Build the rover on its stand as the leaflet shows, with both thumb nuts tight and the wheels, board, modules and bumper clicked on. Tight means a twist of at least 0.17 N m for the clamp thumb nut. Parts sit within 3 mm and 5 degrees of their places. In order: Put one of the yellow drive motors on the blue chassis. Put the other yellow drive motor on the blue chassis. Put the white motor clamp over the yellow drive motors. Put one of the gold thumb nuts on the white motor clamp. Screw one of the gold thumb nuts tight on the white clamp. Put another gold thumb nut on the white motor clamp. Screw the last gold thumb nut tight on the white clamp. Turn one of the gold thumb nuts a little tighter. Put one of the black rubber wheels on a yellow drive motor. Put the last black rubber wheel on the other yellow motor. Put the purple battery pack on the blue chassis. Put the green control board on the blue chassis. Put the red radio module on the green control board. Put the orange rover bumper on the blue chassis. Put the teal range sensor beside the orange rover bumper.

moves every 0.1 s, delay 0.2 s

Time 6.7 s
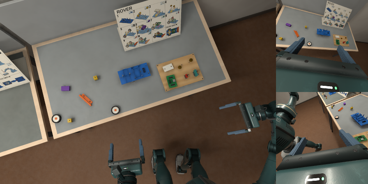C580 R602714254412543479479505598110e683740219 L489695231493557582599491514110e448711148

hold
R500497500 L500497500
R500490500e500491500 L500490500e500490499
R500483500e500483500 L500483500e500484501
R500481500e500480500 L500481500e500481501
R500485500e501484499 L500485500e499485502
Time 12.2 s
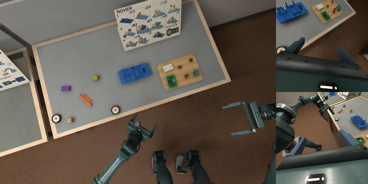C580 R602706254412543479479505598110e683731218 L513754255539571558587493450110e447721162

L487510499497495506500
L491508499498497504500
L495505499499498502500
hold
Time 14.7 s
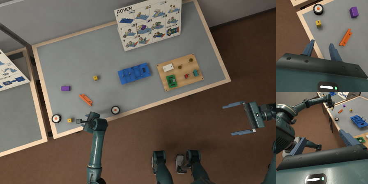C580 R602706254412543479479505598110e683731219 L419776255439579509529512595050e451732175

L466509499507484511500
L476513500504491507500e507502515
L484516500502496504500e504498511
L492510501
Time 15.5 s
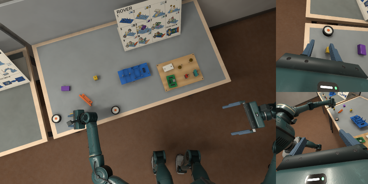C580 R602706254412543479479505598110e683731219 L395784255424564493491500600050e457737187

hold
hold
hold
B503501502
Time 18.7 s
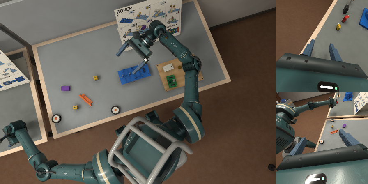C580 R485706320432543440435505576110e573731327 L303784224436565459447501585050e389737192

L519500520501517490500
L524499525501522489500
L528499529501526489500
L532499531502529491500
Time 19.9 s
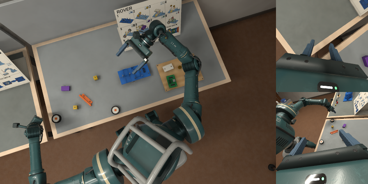C580 R485706320432543440435505576110e573731327 L346782257455583534558498581050e392723167

L554498519506530501500
L554498518507528502500
L554497517508526504500
L552496515509525506500
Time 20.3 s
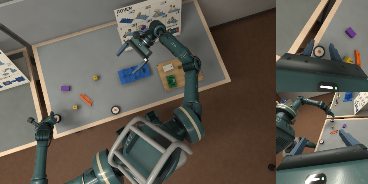C580 R485706320432543440435505576110e573731327 L366781264472579554585494553050e393719163

L550497514509523506500
L542499513509519505500
L533503512507515504500
L521509511505510503500
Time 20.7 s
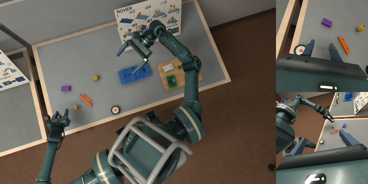C580 R485706320432543440435505576110e573731327 L388780270487569571598497520050e394716160

L510514510
L503511506501501501500
hold
hold
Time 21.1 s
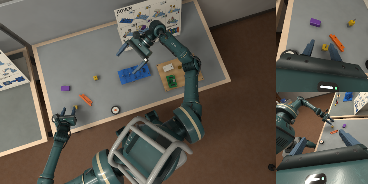C580 R485706320432543440435505576110e573731327 L395784275494564576600500508050e393720163

hold
L507503497500500499500
L514507495
L514514496499500499500
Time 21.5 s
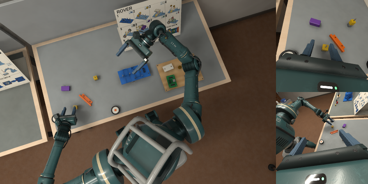C580 R485706320432543440435505576110e573731327 L396784275493564577600500508050e393721163

L509519499
L504520501
L501517502
L499515502
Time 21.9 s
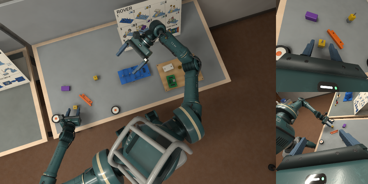C580 R485706320432543440435505576110e573731327 L401790273494565576600499508050e393723164

L500514502
L500509501
hold
hold
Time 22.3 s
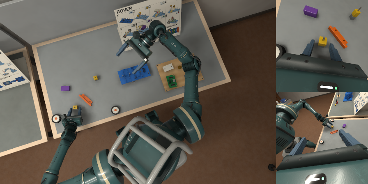C580 R485706320432543440435505576110e573731327 L401797274494565576600499508050e393727166

L500500500500500500460
L500500500500500500460
L500500500500500500460
L500500500500500500464
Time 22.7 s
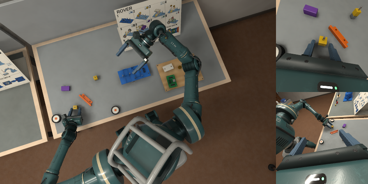C580 R485706320432543440435505576110e573731327 L401797274494565576600499508041e393728166

hold
hold
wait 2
L500489500
L501478501500501502500
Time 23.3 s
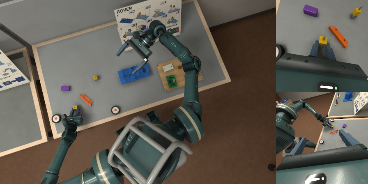C580 R485706320432543440435505576110e573731327 L401797274494565576600499508023e393728166

L507475504499504506500
L514480508498508510500
L522486514497513516500
L528491517496517522500e495517518
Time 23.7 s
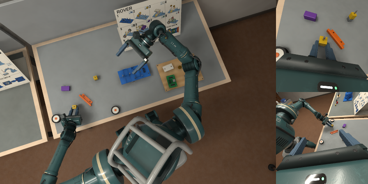C580 R485706320432543440435505576110e573731327 L403789275494565575600505504023e393725166

L534493520496521526500e495522527
L538493522495524529500e495524535
L541493523493526530500
L541492524493526530500
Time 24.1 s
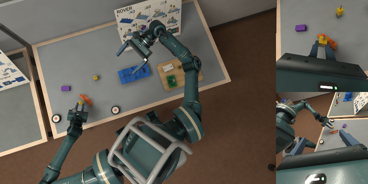C580 R485706320432543440435505576110e573731327 L413785282492567574593532481023e391731172

L541493524493526530500
L541492524493527530500
L542492523492527530500
L541492523492527530500e511501564
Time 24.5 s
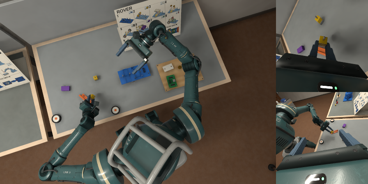C580 R485706320432543440435505576110e573731327 L431782292489569571556563447023e390742193

L542492524492528529500
L541492524491528528500
L542492523491528528500
L542491523491529528500
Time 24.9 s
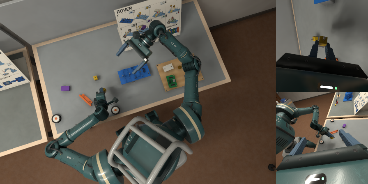C580 R485706320432543440435505576110e573731327 L448779302486571569499569428023e395744219

L542492523491529528500
L541492523491529527500
L539492522491528526500
L536492520491526523500
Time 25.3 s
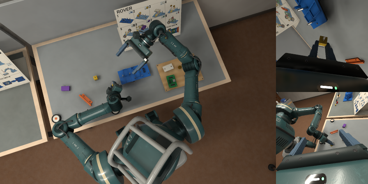C580 R485706320433543440435505576110e573731327 L466776311483574565443546433023e406736244

L531495517492522520500
L526499513494518516500
L518509509496513511500
L510518506497508506500
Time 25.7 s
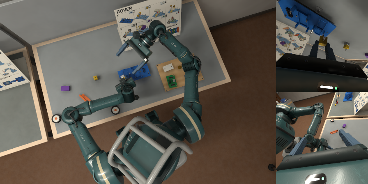C580 R485706320433543440435505576110e573731327 L481773320481576562411512457023e421725260

L504523502
L502521500
L500513500
hold
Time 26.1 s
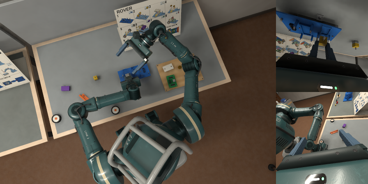C580 R485706320432543440435505576110e573731327 L486779323480577561405500469023e427725264

hold
L500499500500500501500
hold
L500500500
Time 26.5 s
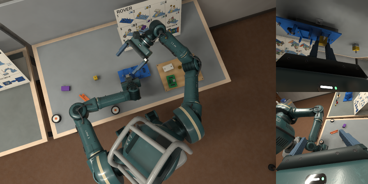C580 R485706320432543440435505576110e573731327 L486783323480577561405501469023e427727263

L500501499
L498504498500501500500
L496507497501502501500
L496505498
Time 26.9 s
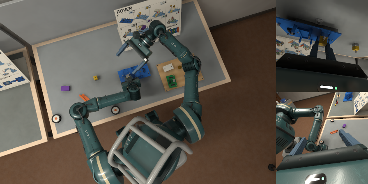C580 R485706320432543440435505576110e573731327 L486783323480576561405500469023e427727264

L498502499500500500500
hold
hold
L500502501
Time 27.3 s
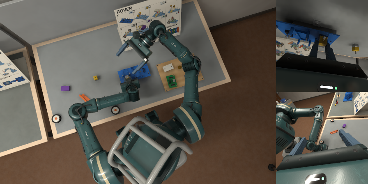C580 R485706320432543440435505576110e573731327 L485785322480576562404499470023e426728263

L500505501
L500507501
L501507500
hold
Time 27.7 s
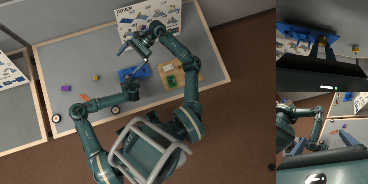C580 R485706320432543440435505576110e573731327 L485786322480576562405499470023e426728263

L500501500
hold
hold
L500501500500499500511
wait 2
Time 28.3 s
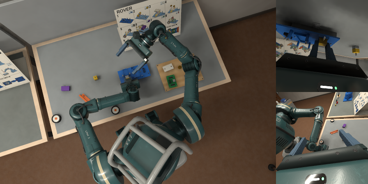C580 R485706320432543440435505576110e573731327 L485787322480576562405499470023e427729263

hold
hold
hold
R493510501500501500460 L501489496
R485522502501503499460 L502479492500500500516
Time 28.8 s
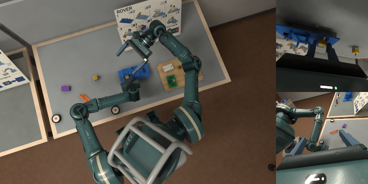C580 R485706320432543440435505576110e573731327 L485788322480576562405499470034e427729263

R477534503502504499460 L500473488500498498500
R472541504502505499460 L495475486501495495500e488494494
R469546504502506498463 L486482484503489490500e479503487
R468548504502507498500 L476490482505483485500
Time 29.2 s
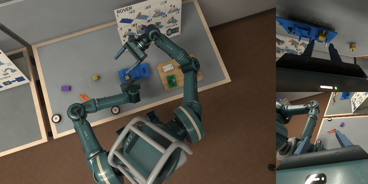C580 R478716321430544444439505579082e572735327 L485779318480576562405501468050e425726263

R468548504502507499500 L468493479506477480500
R468548505502506499500 L462494476506473476500
R468548505502506499500 L458494474506470473500
R468547505502507498500 L456494473507469472500
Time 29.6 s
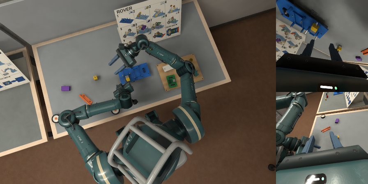C580 R465737323426547451447504585050e568743325 L474774310482576562421527444050e414729255

R468547505503507498500 L456493472507468473500
R468547505503507499500 L456493472506468473500
R468548505502507499500 L456493472506468472500
R469547505502507499500 L456493472506468472500
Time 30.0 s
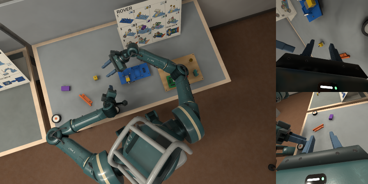C580 R451757325424551460455502589050e561750322 L456771298485577562471556423050e398736233

R473542504502506499500 L456493472505468472500
R477536503502504499500 L456493471505468472500
R483529501501503500500 L456492471505468472500
R488521499 L456492472504469473500
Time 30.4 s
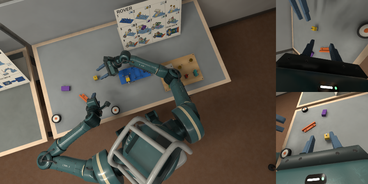C580 R438776327421553468462500593050e552756317 L437768286489578562534561429050e389736205

R494512499 L456492472503469473500
L456492472503468473500
R500501500 L459492474503470474500
L463493476503473477500
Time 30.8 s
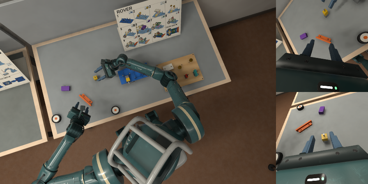C580 R434784327421553469464500593050e547759314 L418764274492579561583540460050e389726176

L469495480502477481500
L475495484502482484500
L481497488501487488500
L487498491500491492500
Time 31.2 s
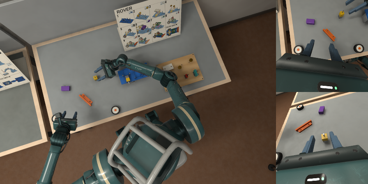C580 R434784326421553470464500593050e547759314 L404762265495579561599510496050e396713158

L494500496500495496500
L498500499
hold
hold
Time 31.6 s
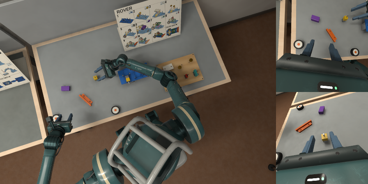C580 R434784326421553470464500593050e547759314 L399761262496579562600499508050e399709153

R497509501
R495519502
R494522501
R495519500501501500500
R496517499
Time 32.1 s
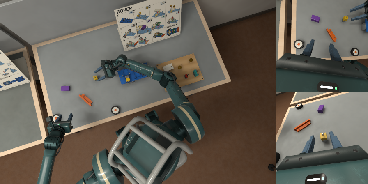C580 R433788327421553470464500593050e545760313 L399761262496579562600499508050e399709153

R496515499
R498510500
hold
R500500500
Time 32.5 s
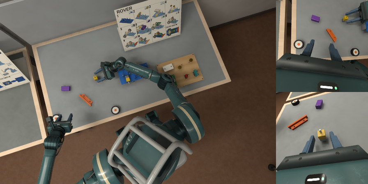C580 R431795327421553471465499594050e542762311 L399761262496579562600500508050e399709153

R500499500500500500460
R500500500500500500460
R500500500500500500460
R500500500500500500462
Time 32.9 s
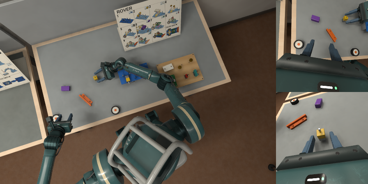C580 R431796327421553471465499594042e542762311 L399761262496579562600500508050e399709153

hold
hold
hold
hold
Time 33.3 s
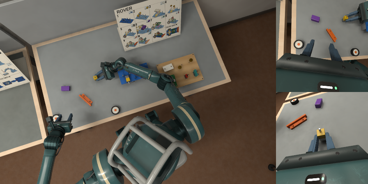C580 R431796327421553471465499594023e542762311 L399761262496579562600500508050e399709153

R500489500499500499500
R501479500498500498500
R503476503495502495500
R506480506490504490500
R509485510485506483500
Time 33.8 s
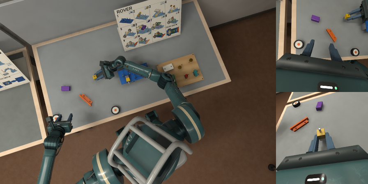C580 R431791327422554470465502594023e543761312 L399761262496579562600500508050e399709153

R512490512481508478500
R513493514480511475500
R514493514482513473500
R516492513484514472500
